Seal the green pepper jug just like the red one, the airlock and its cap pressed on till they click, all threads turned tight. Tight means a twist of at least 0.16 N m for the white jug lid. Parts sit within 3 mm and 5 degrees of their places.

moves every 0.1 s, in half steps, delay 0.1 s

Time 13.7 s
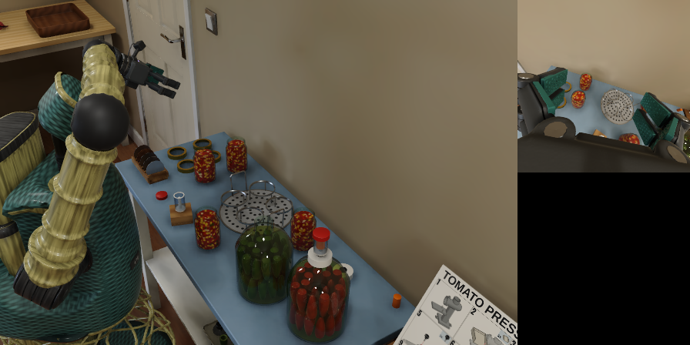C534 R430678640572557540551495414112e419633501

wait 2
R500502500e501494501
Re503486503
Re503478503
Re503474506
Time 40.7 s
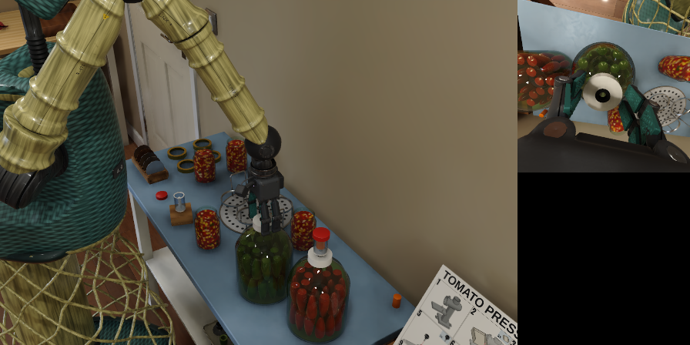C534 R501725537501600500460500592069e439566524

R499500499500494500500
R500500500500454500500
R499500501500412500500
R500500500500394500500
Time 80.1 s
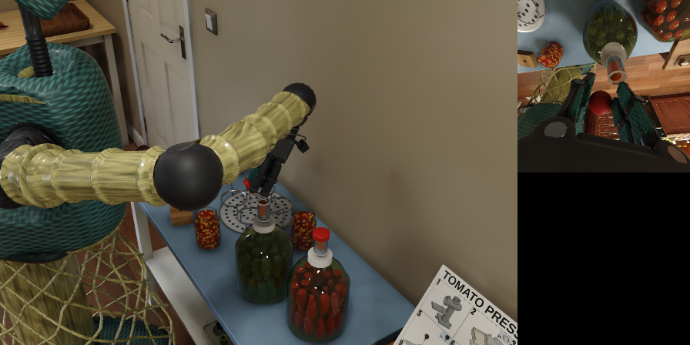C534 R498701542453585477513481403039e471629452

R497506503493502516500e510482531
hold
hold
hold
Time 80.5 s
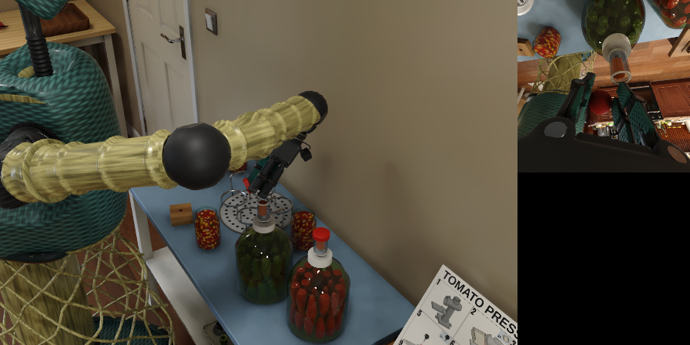C534 R497702543445579474514478403039e472626456

R501502499501500501500
hold
hold
hold
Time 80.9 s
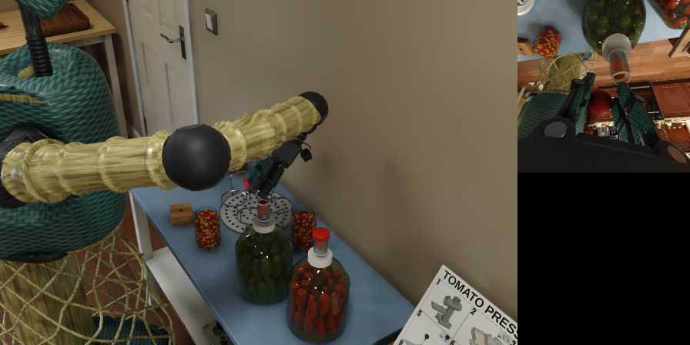C534 R498702543444579475514479403039e472627456

R497504500
R497508500
R497510500
R497510500
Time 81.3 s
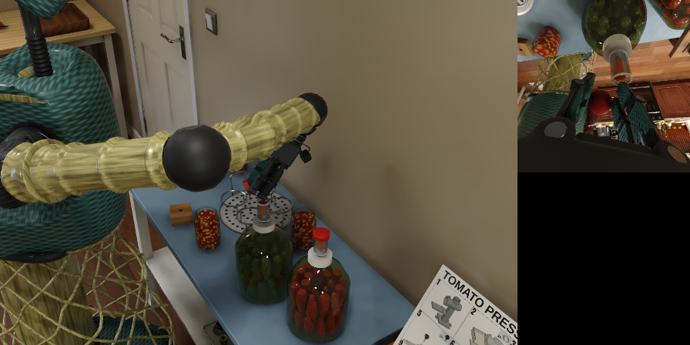C534 R497704543444579475514479403039e473627456

R499508501
R500506500
R500504500
R500504500
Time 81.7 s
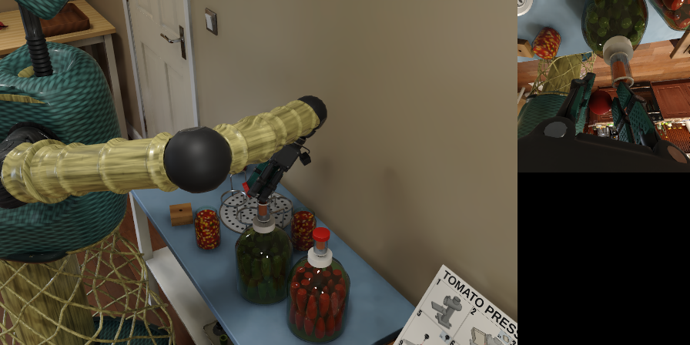C534 R497705543444579475514479403039e473628456

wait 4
R500502500
R501502499
hold
R503502497
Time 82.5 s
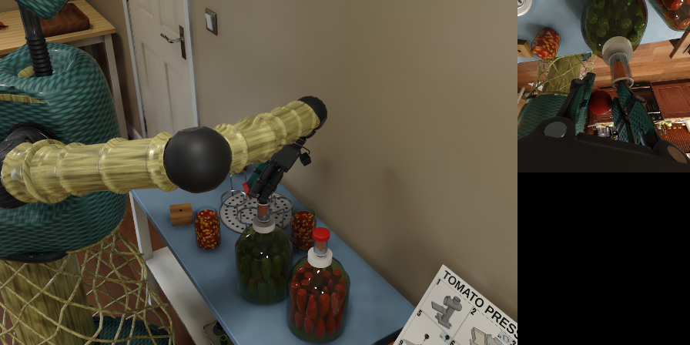C534 R497705543444579474514479403039e473628456

hold
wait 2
R501500499
R501496499
R500490500
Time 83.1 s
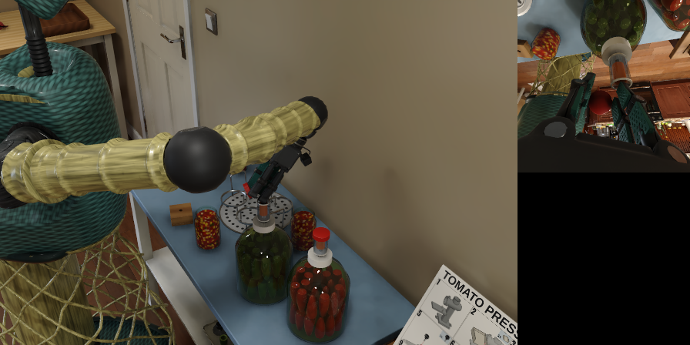C534 R498705542444579474514479403039e473628456

R499484501
R500484500500500497500
R501484499501498493500
R501486499505498483500
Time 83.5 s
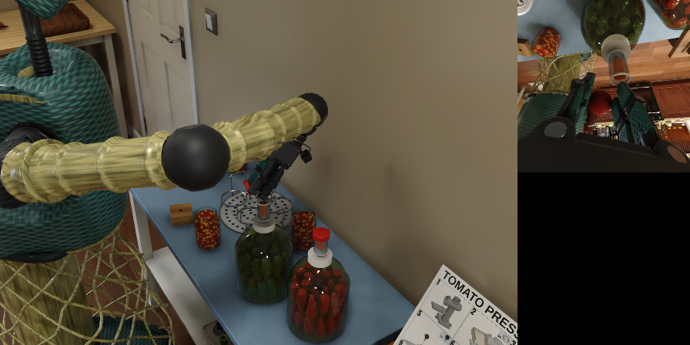C534 R498702542446580475514479403039e471625455

R503486497510496471500
R506484497513496463500
R506486497513496460500e460478452
R504488496514494458500
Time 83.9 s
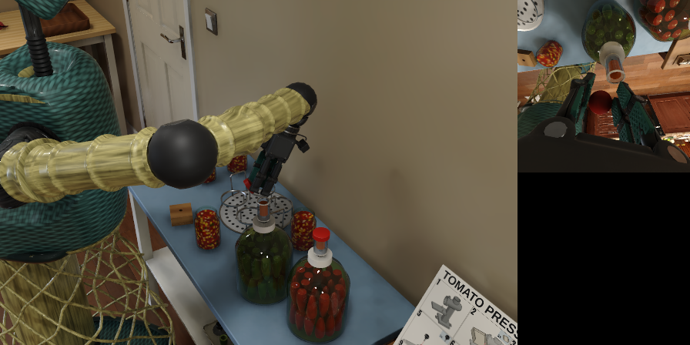C534 R499699541466592480513483402039e464620447

R505490494514494458500
R505488494514494458500
R505488494514494458500
R505492494513496460500
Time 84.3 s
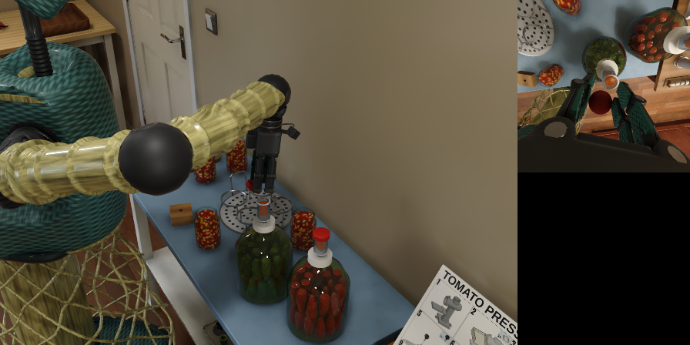C534 R500697540497599489513490401039e455616436

R505496491513496460500
R507500490514494458500e457510449
R508502488511494459500e461518448
R508506488511496461500e466522454
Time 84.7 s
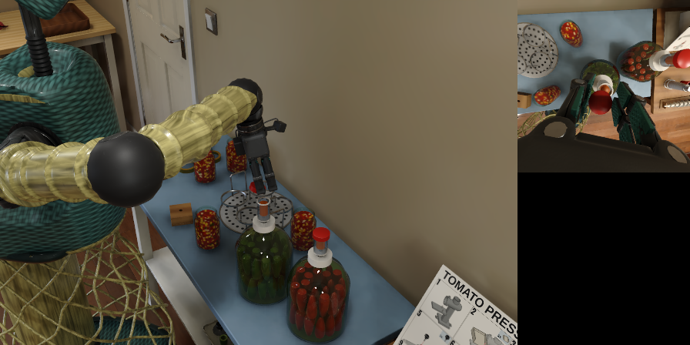C534 R502697538528596500515496401039e446617426

R507508493512496464500e469520460
R505508494509496473500
R503506494505498483500
R501504499503500491500
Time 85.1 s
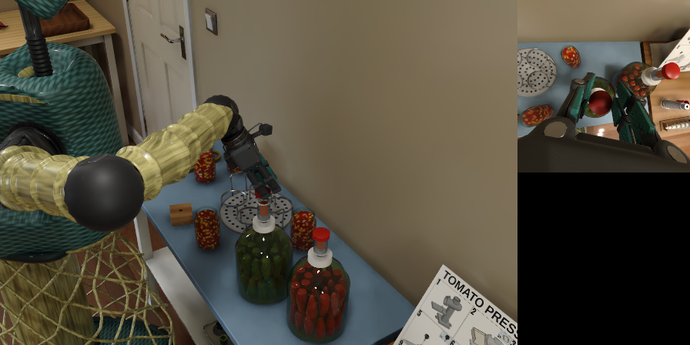C534 R503698536549587508517499401039e441621419

hold
hold
R500500500
hold
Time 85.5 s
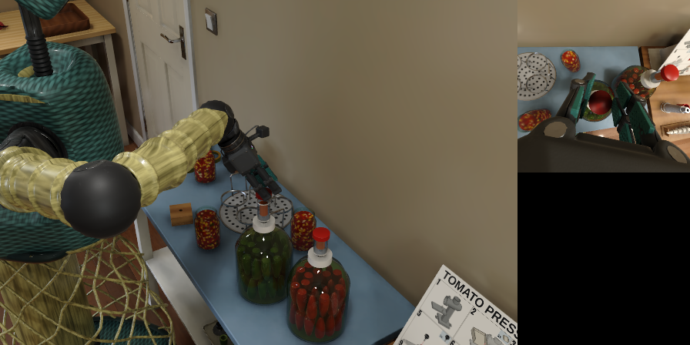C534 R503698536551586509517500401039e441621419

R500506500
R499514501
R499516501
R500516500
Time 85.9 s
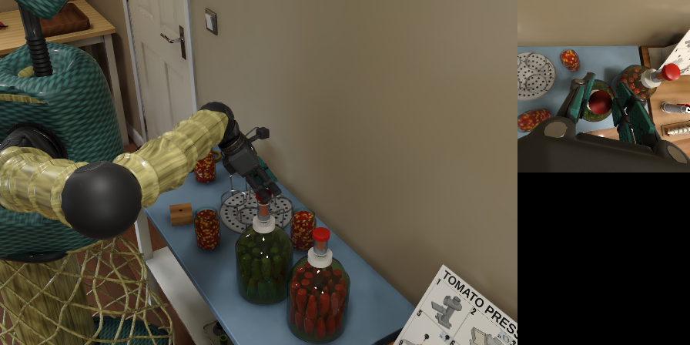C534 R503700536551586509517500401039e441622419

R500518500
R499520501
R500518503
R500516500
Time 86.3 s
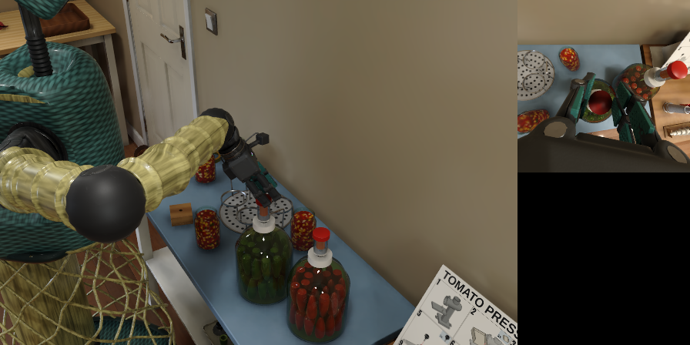C534 R503704536551586509517500401039e443624419

R500512500
R500512500
R500510500
R500504500
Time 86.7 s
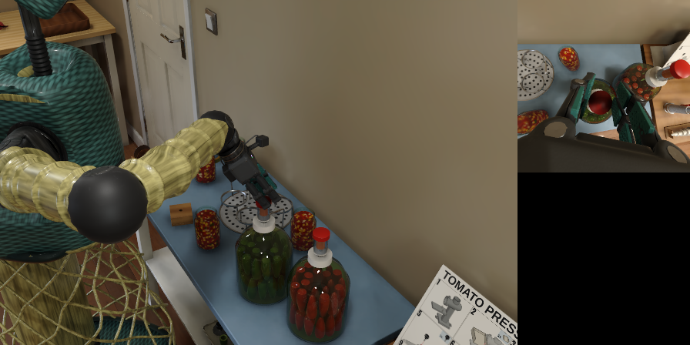C534 R503705536551585508517500401039e443624419

R500500500
R500494500
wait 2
R499500501
hold
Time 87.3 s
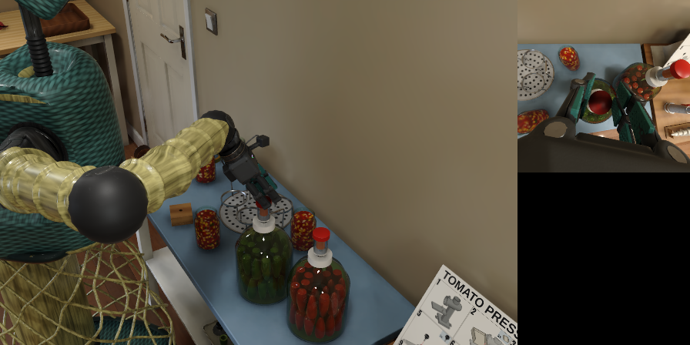C534 R503705536551586509517500401039e443624420

hold
hold
R500500500500500500523
hold
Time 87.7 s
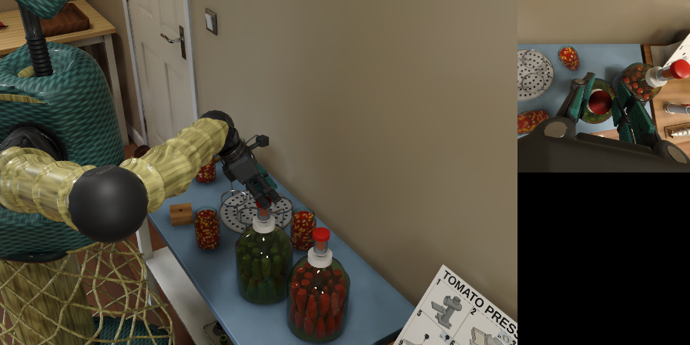C534 R503705536551586508517500401041e443624420

hold
hold
R499498501
R500486500
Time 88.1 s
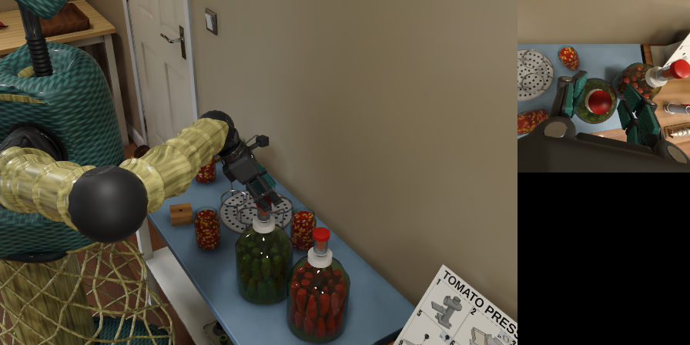C534 R503705536551586508517500401062e443624420

R500468500500500500517
R500442500
R500420500
R499410501e470460500
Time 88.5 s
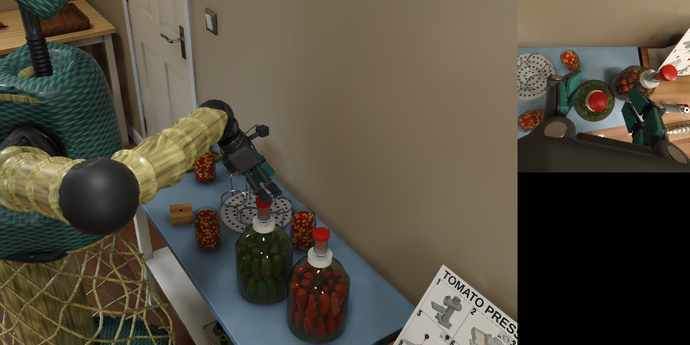C534 R503693536551585509517500401079e438618419

R500410503e473464499
R501428501e477470501
R500452500e486482500
R500476500e494492500
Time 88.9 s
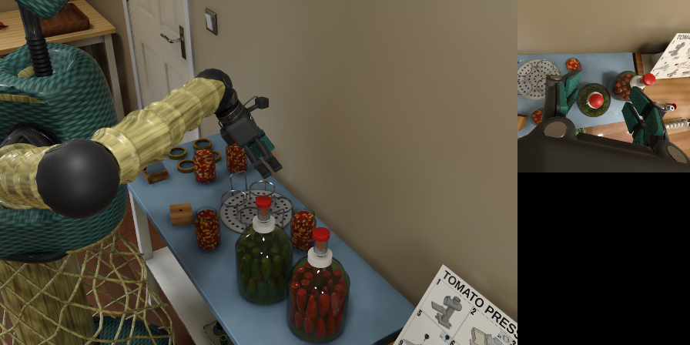C534 R503677536551586509517500401079e434611419

hold
hold
hold
hold
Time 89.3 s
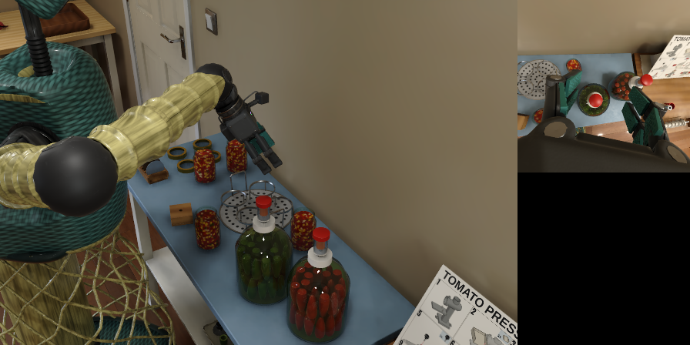C534 R503676536551586508517500401079e433611419

hold
hold
hold
hold
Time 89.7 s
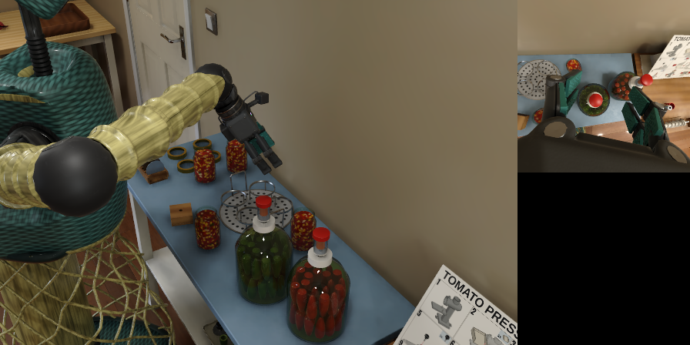C534 R503676536551586508517500401079e433611419

hold
hold
hold
hold
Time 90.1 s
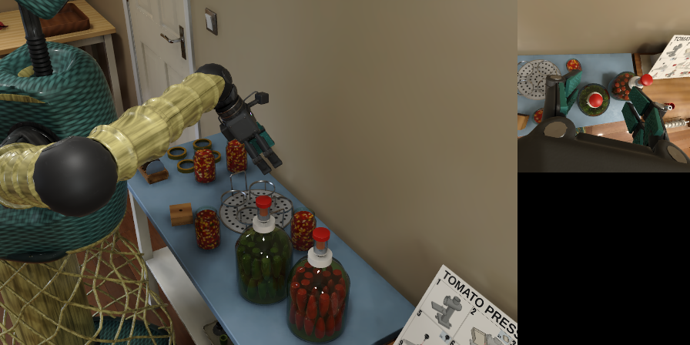C534 R503676536551586508517500401079e433611419

done
